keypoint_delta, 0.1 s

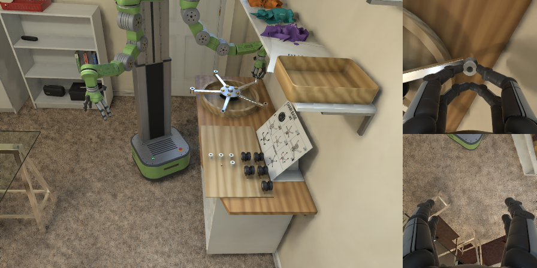R -523 1003 1304, 0 100 0, 88 0 -48, 126, tips 18 -74 147, 18 74 147, -18 74 147, -18 -74 147. L 519 1077 1960, 6 100 -2, 92 -5 39, 18, tips 19 16 146, 18 -17 146, -18 -6 142, -18 5 142. Base. Camera 1978, 5 65 76, 100 -7 0

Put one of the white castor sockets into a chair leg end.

R500500500500500500500500500 L510500509471502481497497493t500481492i500527488m500514493r500486493 B500500500
